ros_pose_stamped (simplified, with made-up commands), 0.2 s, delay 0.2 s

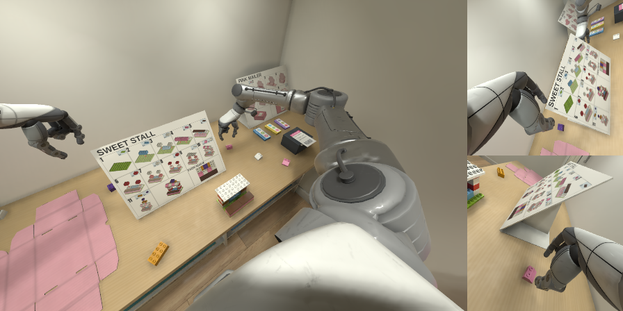R 662 -407 82, 0 0 -100, 28 96 0, 30, tips 13 19 134, 16 83 136, 7 47 80, -11 44 71. L 617 119 341, 7 6 -100, -71 70 -1, 21, tips 14 -25 134, 17 -77 136, 7 -47 80, -11 -43 71. Base. Head -36 47. Camera 121 -48 632, 55 -40 -73, -59 -81 0
right_pose: {position: {x: 0.6617, y: -0.4074, z: 0.0817}, orientation: {x: -0.141, y: -0.990, z: 0.000, w: 0.001}}
right_gripper: {position: 0.0302}
right_thumb: {thumb_x: 0.0133, thumb_y: 0.0186, thumb_z: 0.1339}
right_index: {index_x: 0.0164, index_y: 0.0829, index_z: 0.1356}
right_middle: {middle_x: 0.0071, middle_y: 0.0471, middle_z: 0.0802}
right_ring: {ring_x: -0.0108, ring_y: 0.0436, ring_z: 0.0711}
left_pose: {position: {x: 0.6169, y: 0.1192, z: 0.3410}, orientation: {x: -0.387, y: 0.921, z: 0.011, w: 0.045}}
left_gripper: {position: 0.0212}
left_thumb: {thumb_x: 0.0143, thumb_y: -0.0245, thumb_z: 0.1338}
left_index: {index_x: 0.0166, index_y: -0.0771, index_z: 0.1356}
left_middle: {middle_x: 0.0066, middle_y: -0.0467, middle_z: 0.0798}
left_ring: {ring_x: -0.0107, ring_y: -0.0432, ring_z: 0.0713}
base: {forward: 0.0000, left: 0.0000, turn_left: 0.000}
head: {pan: -0.630, tilt: 0.816}

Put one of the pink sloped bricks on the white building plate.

right_pose: {position: {x: 0.6604, y: -0.4120, z: 0.0673}, orientation: {x: -0.141, y: -0.990, z: 0.000, w: 0.001}}
right_gripper: {position: 0.0301}
right_thumb: {thumb_x: 0.0132, thumb_y: 0.0188, thumb_z: 0.1339}
right_index: {index_x: 0.0156, index_y: 0.0825, index_z: 0.1356}
right_middle: {middle_x: 0.0062, middle_y: 0.0468, middle_z: 0.0807}
right_ring: {ring_x: -0.0108, ring_y: 0.0432, ring_z: 0.0711}
left_pose: {position: {x: 0.6172, y: 0.1190, z: 0.3408}, orientation: {x: -0.387, y: 0.921, z: 0.011, w: 0.045}}
left_gripper: {position: 0.0209}
left_thumb: {thumb_x: 0.0148, thumb_y: -0.0245, thumb_z: 0.1338}
left_index: {index_x: 0.0164, index_y: -0.0768, index_z: 0.1356}
left_middle: {middle_x: 0.0066, middle_y: -0.0466, middle_z: 0.0805}
left_ring: {ring_x: -0.0107, ring_y: -0.0432, ring_z: 0.0714}
base: {forward: 0.0001, left: 0.0000, turn_left: 0.000}
head: {pan: -0.629, tilt: 0.816}
